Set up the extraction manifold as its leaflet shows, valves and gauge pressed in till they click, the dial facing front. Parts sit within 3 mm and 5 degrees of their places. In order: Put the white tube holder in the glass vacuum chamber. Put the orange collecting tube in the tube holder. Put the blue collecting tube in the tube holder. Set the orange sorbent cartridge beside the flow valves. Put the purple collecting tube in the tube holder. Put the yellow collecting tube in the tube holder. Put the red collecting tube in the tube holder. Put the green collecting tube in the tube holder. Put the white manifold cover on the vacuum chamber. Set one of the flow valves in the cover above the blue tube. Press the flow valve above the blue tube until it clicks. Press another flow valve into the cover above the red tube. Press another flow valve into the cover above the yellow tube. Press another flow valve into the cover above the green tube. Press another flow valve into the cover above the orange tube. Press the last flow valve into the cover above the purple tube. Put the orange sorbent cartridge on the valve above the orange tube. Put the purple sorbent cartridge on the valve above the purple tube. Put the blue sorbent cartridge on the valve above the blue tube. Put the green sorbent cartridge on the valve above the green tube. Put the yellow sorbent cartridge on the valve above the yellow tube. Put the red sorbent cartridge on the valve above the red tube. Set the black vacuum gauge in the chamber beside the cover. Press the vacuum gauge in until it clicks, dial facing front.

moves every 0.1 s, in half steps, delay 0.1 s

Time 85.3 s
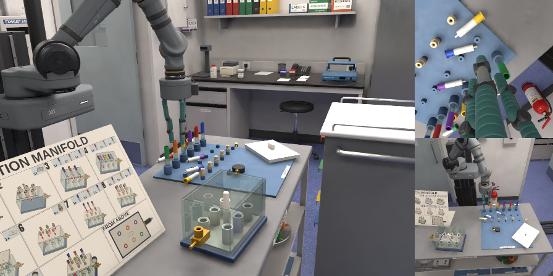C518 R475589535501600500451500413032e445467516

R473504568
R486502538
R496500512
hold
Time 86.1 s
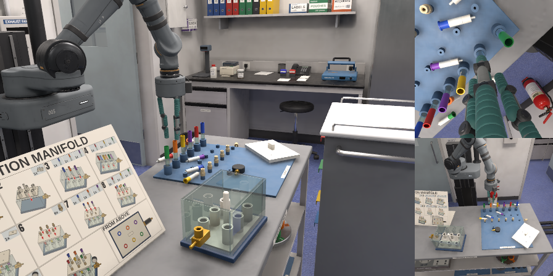C518 R470590547501600500451501413032e443467527

R504540500
R502534500
R500520500500500500500
hold
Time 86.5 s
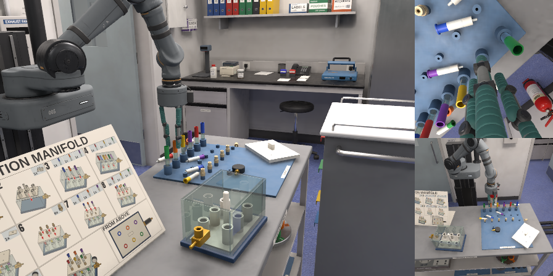C518 R471598547500600500451500413032e447473529

hold
R500500500500500500477
hold
hold
hold
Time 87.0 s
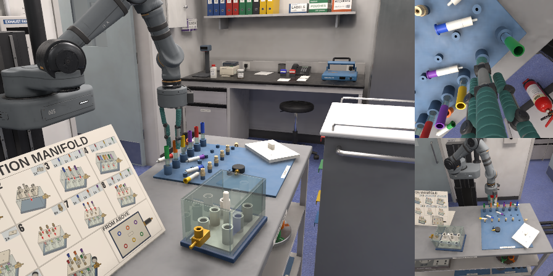C518 R471598547500600500451500413024e447473530

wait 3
R500500500500500500494
hold
hold
R500500500500500500504
hold
hold
R500470500
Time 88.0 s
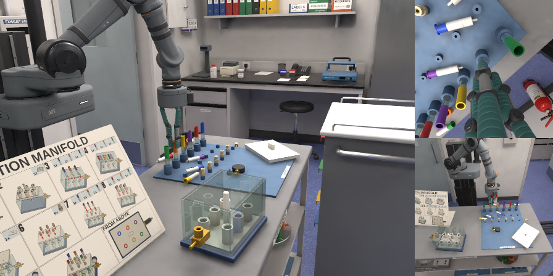C518 R471598547500600500451500413014e447473530

R500438496
R506426480
R516434460500502500500
R529452432
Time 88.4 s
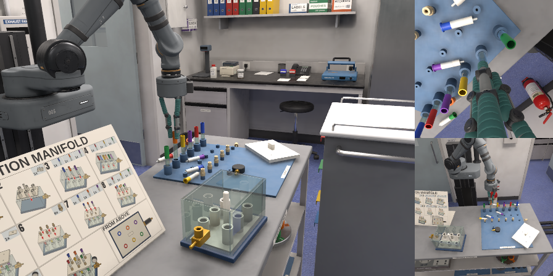C518 R472588546501600500451501413015e443466525

R537472412498502502500
R541480402498504502500
R541480402
R541480402500504498500
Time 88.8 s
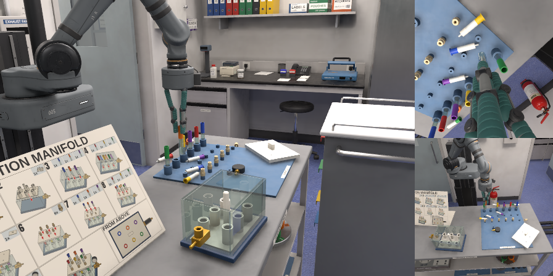C518 R479580528499600500449500414015e443463512

R541480404
R539480404498504500500
R539480404498504500500
R541480404498504500500
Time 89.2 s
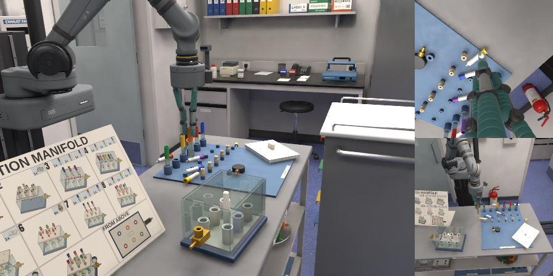C518 R488575507500600501447500415015e444463499

R541478404
R539478404498504498500
R541480404
R541480404498504500500
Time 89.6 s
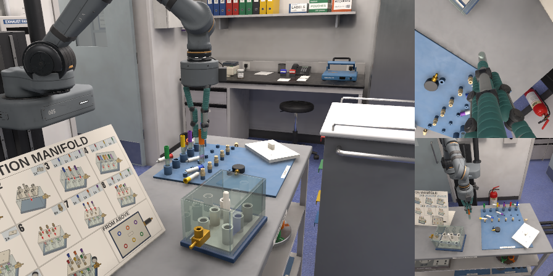C518 R496570486500600500445500417015e446465488

R541480404
R541480404498504498500
R541482404498504498500
R541488404
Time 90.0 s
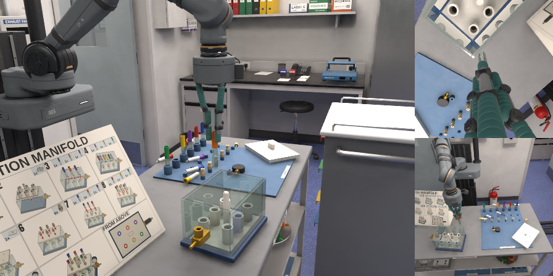C518 R505566465500600500443500418015e451471477

R541498406498502500500
R537528416498504498500
R531558432
R518570458
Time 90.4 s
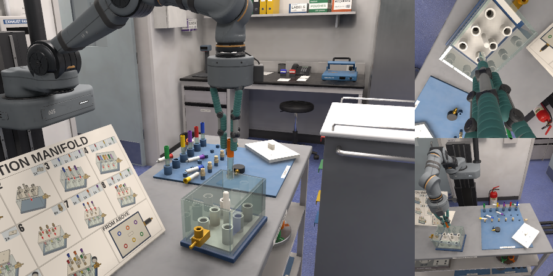C518 R512565447499600500441500419014e460485467

R510564482
R506538496
R502514502500500500500
hold
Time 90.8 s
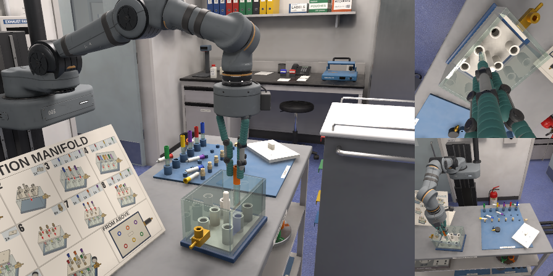C518 R516579439500600499440500420015e463494464

R500500502
R502502502
R502518502
R502534502502500498500
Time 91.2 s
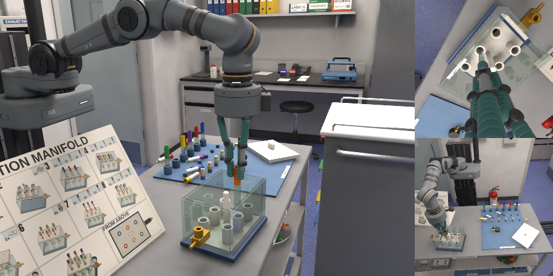C518 R516579439500600500440500420014e463495464

R502532500
R502524498
R500526500
R500534500
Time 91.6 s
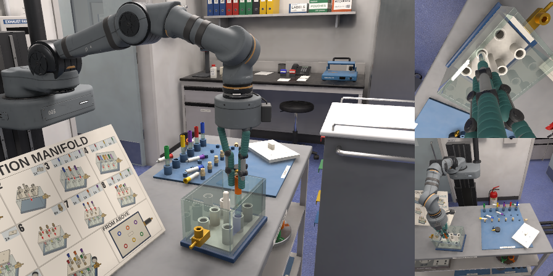C518 R516586439501600501440501420014e464498463

R502536500
R500534500
R500526500
R500518500
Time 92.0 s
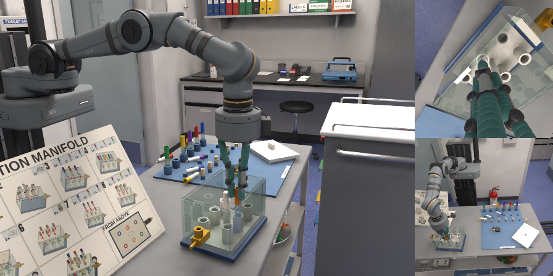C518 R516592439500600501440501420014e465501463

R500510500
hold
hold
R500502498500500500510
